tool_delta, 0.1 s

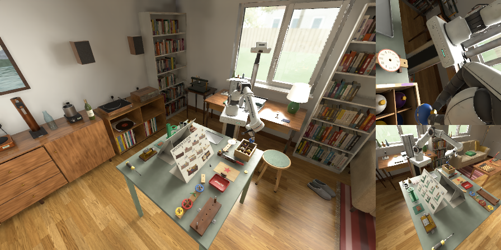R 579 902 1129, 38 92 6, -6 -4 100, 0, tips 21 52 177, 23 81 179, 9 62 98, -14 58 87, -30 57 78. Base. Camera 1064, -1 56 83, 100 1 0

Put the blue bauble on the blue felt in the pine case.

R495491514502498503500t501505499i501496499m500500501r500500500l501500500 B500500500
